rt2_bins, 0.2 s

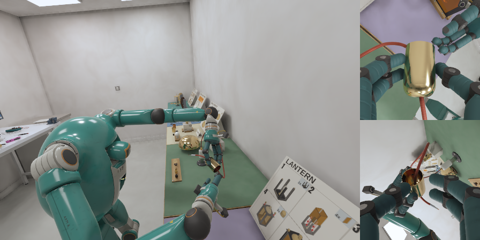R 570 -203 212, 41 90 -15, -57 12 -81, 24, tips 0 -21 145, 12 20 146, -12 20 146. L 588 -119 233, -13 -60 -79, -68 -53 51, 38, tips 0 28 146, 12 -27 146, -12 -27 146. Base. Camera 453 -738 643, 1 95 -30, 99 -5 -10

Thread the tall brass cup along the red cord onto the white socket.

0 117 140 132 116 107 117 206 128 128 128 128 128 128 128 128 128 128 128 128 128 128 128 209 128 126 127 128 129 127 128 130 127 128 128 128
